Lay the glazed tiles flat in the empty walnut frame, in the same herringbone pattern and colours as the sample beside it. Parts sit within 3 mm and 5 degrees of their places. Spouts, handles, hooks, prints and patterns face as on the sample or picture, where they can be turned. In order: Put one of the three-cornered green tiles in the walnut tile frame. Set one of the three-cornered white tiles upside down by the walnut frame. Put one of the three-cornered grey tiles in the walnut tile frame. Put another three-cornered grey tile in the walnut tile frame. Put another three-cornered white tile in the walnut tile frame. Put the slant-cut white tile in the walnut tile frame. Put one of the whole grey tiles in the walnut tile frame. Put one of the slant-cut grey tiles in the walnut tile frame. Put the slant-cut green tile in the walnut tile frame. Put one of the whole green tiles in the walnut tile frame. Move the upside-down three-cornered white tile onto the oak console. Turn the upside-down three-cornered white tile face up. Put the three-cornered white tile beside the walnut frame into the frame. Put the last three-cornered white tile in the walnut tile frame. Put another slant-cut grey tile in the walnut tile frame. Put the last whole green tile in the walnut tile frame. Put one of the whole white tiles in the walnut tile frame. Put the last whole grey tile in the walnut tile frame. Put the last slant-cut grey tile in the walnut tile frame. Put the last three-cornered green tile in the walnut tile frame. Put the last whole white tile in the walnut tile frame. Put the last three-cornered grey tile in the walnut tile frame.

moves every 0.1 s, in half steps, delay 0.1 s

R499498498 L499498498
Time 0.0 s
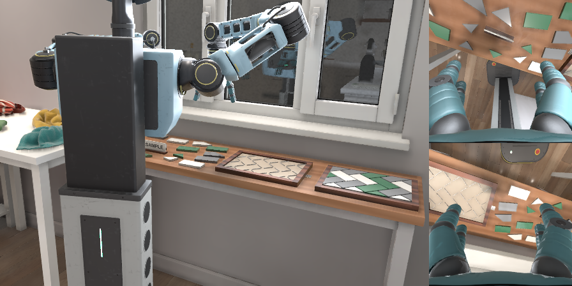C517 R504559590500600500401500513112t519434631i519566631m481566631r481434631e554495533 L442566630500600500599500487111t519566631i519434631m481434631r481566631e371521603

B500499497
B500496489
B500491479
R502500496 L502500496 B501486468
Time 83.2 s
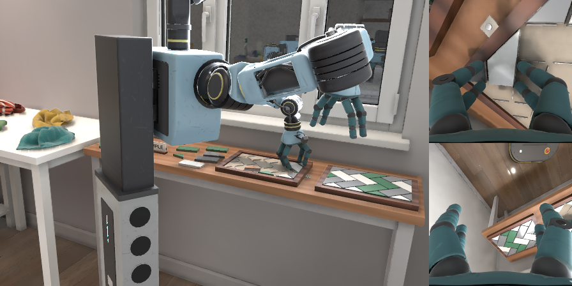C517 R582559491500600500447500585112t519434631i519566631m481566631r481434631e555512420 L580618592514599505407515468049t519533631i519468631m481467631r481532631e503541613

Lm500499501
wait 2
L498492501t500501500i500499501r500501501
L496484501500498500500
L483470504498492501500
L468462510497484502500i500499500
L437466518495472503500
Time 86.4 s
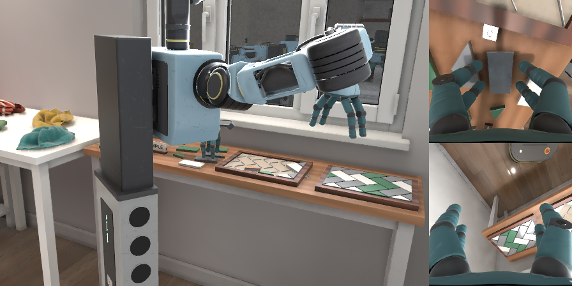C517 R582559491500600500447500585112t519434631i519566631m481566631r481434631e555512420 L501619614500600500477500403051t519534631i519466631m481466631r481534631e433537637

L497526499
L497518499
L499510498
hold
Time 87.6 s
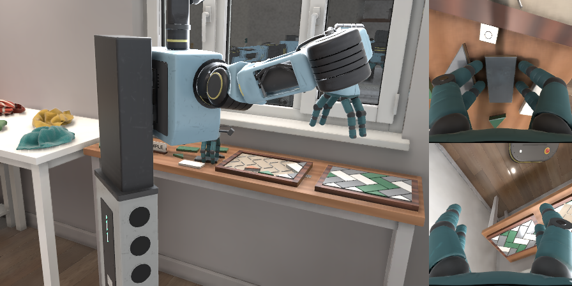C517 R582559491500600500447500585112t519434631i519566631m481566631r481434631e555512420 L501623614500600500478500403051t519534631i519466631m481466631r481534631e435538637

hold
Lt500495500i500505500m500505500r500495500
hold
Lt500495500i500505500m500505500r500495500
Lt500495500i500505500m500506500r500494500
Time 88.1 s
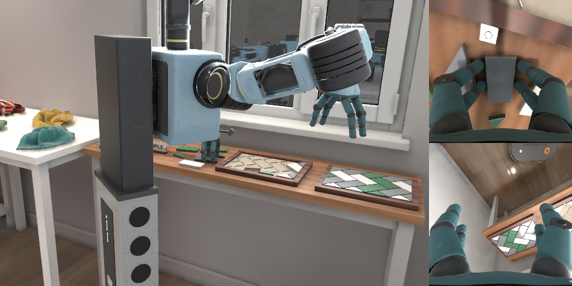C517 R582559491500600500447500585112t519434631i519566631m481566631r481434631e555512420 L501623614500600500478500402042t519529631i519470631m481471632r481529632e435538637

Lt500495500i500506500m500502500
Lt500497499i500505499m500505499r500495499
Lt500495498i500510497m500510497r500491497
Lt500491498i500515496m500516496r500486496
Lt500491498m500515496
Li500513497
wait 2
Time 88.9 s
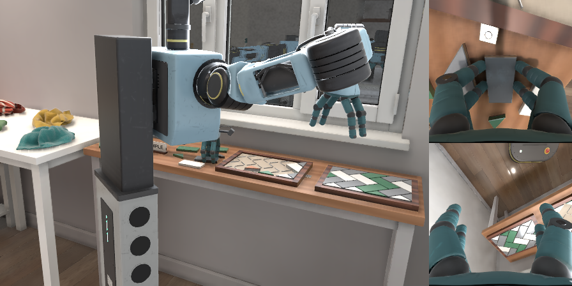C517 R582559491500600500447500585112t519434631i519566631m481566631r481434631e555512420 L501623614500600500478500402039t519528631i519472631m481472631r481528631e435538637

L499492498
L501484497
L510470493500496500500e505488504
L524460486497492499500e521484505
L551456473496486498500
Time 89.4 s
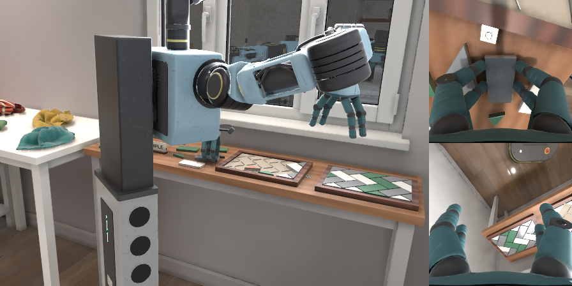C517 R582559491500600500447500585112t519434631i519566631m481566631r481434631e555512420 L502620613500600500479500402039t519528631i519472631m481472631r481528631e436536637

L577458457494480499500
L603466445493474497500
L619474434492472498500
L629486430492472498500e642494489
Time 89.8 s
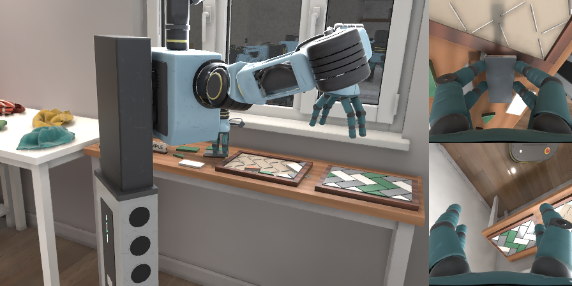C517 R582559491500600500447500585112t519434631i519566631m481566631r481434631e555512420 L516614606501600497491497400039t519528631i519472631m481472631r481528631e453534639

L631492426492474498500
L632496428492474496500
L631498426491472497500
L632500428491472497500
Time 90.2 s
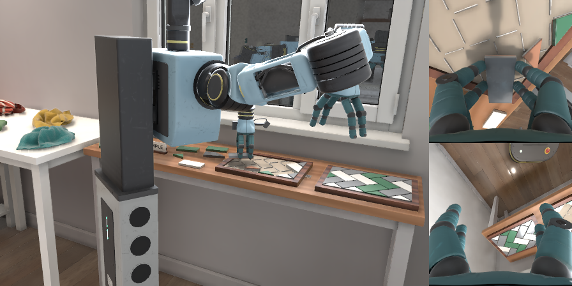C517 R582559491500600500447500585112t519434631i519566631m481566631r481434631e555512420 L539612594502600492507492401039t519528631i519472631m481472631r481528631e477535633

L631500429492472498500
L621500436492474498500
L605500441493474497500
L577500457493478497500
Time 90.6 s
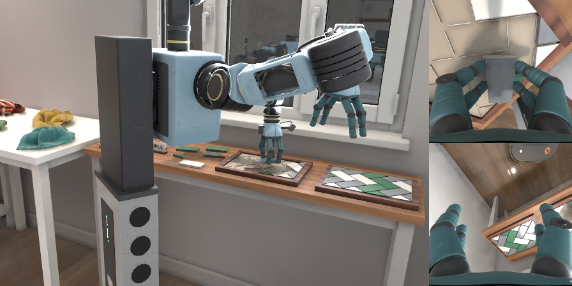C517 R582559491500600500447500585112t519434631i519566631m481566631r481434631e555513420 L561613581503599488523487404039t519528631i519472631m481472631r481528631e495539621

L551502473495484496500
L525502488
L509500496
L500498500499498498500
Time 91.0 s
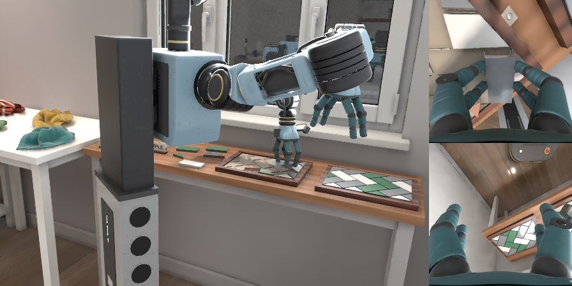C517 R582559491500600500447500585112t519434631i519566631m481566631r481434631e555513420 L570613576505599485532484406039t519528631i519472631m481472631r481528631e500540616

L498498501
hold
L498500501
L498508501502500499500
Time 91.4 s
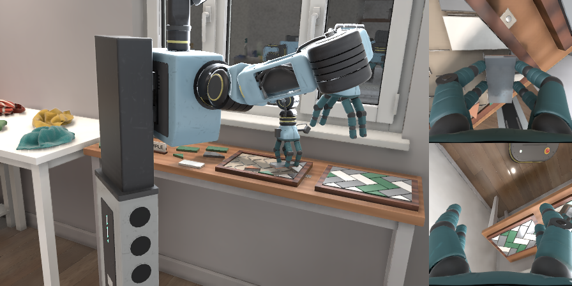C517 R582559491500600500447500585112t519434631i519566631m481566631r481434631e555513420 L571613576505599485532484407039t519528631i519472631m481472631r481528631e500540616

L498516501
L498522501
L497522499
L496518501
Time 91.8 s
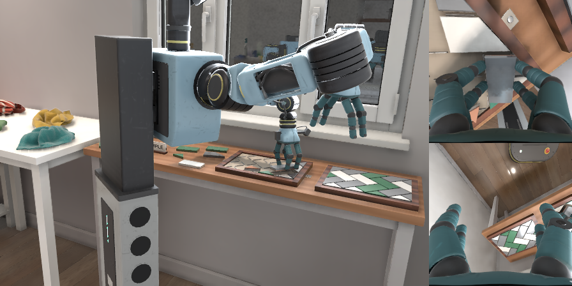C517 R582559491500600500447500585112t519434631i519566631m481566631r481434631e555513420 L571616576506599485532484407039t519528631i519472631m481472631r481528631e500542616

L497514502
hold
hold
L497500499
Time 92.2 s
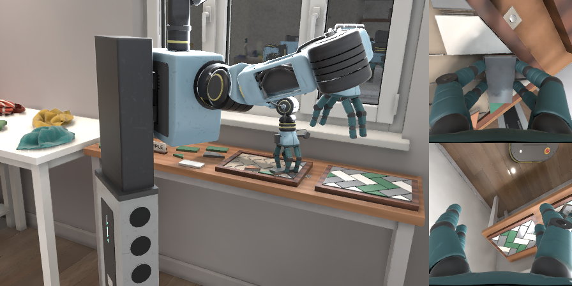C517 R582559491500600500447500585112t519434631i519566631m481566631r481434631e555513420 L571618576506599486532485407039t519528631i519472631m481472631r481528631e500543616

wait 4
L497498502
hold
hold
hold
Lt500494499i500510498m500510498r500489498
Lt500498499i500503499m500503499r500496499
Lt500501500i500499500m500499500r500501500
Lt500503500i500497500m500497500r500503500
Lt500504500i500496500m500496500r500505500
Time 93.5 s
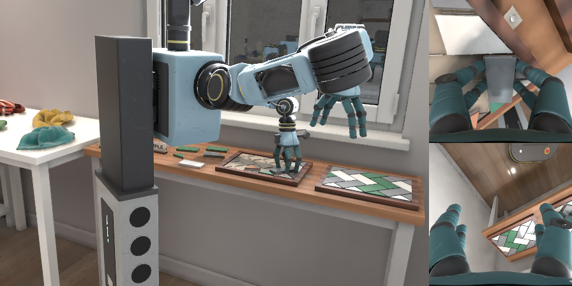C517 R582559491500600500447500585112t519434631i519566631m481566631r481434631e555513420 L571618577506599486532484407043t519529631i519470631m481470631r481529631e500543616

hold
hold
Lt500501500
Lt500501500
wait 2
L496492501
L494484502500502500500
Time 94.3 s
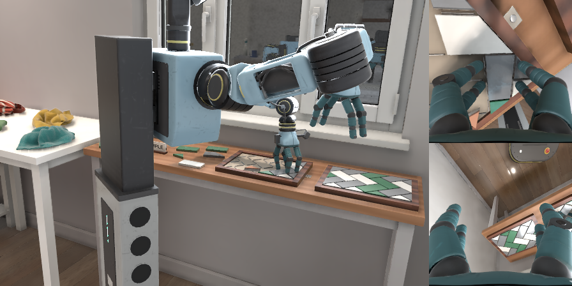C517 R582559491500600500447500585112t519434631i519566631m481566631r481434631e555513420 L570618577506599486532484407049t519533631i519467631m481467631r481533631e500543616

L488470508502504499500
L475462517502506499500
L451466535504512499500
L428480554506516501500
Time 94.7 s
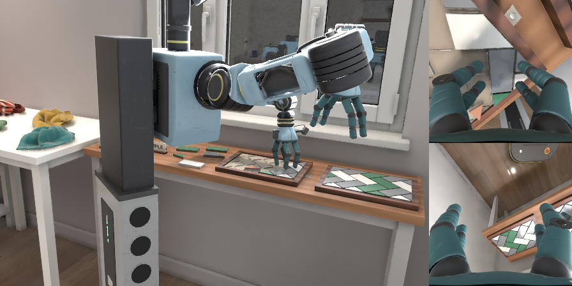C517 R582559491500600500447500585112t519434631i519566631m481566631r481434631e555513420 L567613579506599487529485405049t519533631i519467631m481467631r481533631e497540620

L407492570506520501500e423478561
L391496581506520501500e407478565
L383498588507520503500e397476562
L381500588507520503500
